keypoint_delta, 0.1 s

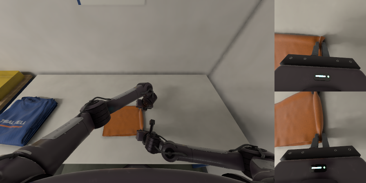R 31 694 239, -20 81 55, 97 24 0, 12. L 26 694 416, -23 94 26, 97 24 0, 10. Base. Head 0 50. Camera 1513, 0 77 64, 100 0 0

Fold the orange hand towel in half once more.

R499500500506503500494500500 L497502499495499500505501500 B500500500
